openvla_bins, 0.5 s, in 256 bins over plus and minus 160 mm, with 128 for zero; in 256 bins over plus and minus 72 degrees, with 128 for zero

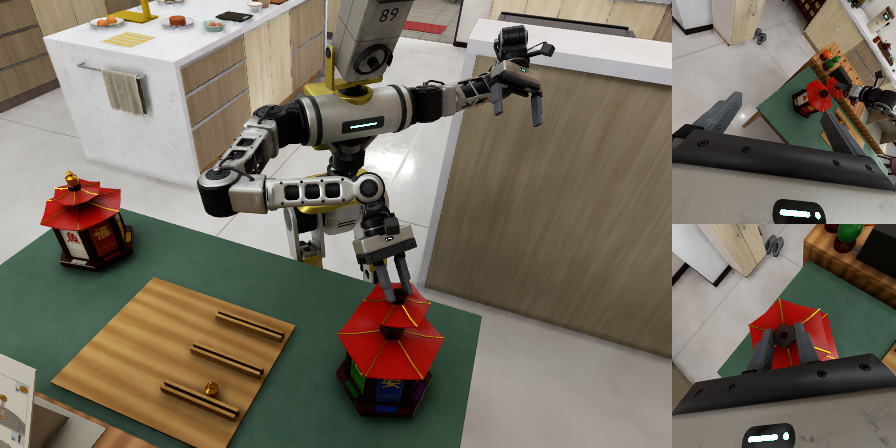R 121 132 867, 29 96 3, -88 28 -38, 29. L 432 -258 1060, -4 97 -26, -91 -14 -38, 110. Base. Camera 953, 3 -77 -63

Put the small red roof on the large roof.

127 139 136 128 128 128 53 128 128 128 128 128 128 255 128 128 128
